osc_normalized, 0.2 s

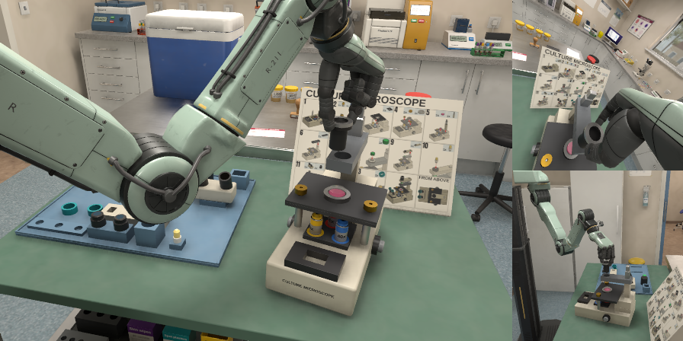R 471 -537 316, 3 0 -100, 59 -81 2, 24, tips 20 26 149, 20 85 150, 9 54 76, -13 52 67. Camera -233 -367 561, 89 -2 -45, -1 -100 3

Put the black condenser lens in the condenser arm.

[-0.006, -0.065, -0.033, 0.001, -0.002, -0.030, 0.84, 0.000, 0.000, 0.000, 0.000, 0.000, 0.000, 0.000, 0.000, 0.000, 0.000, 0.000, 0.000]
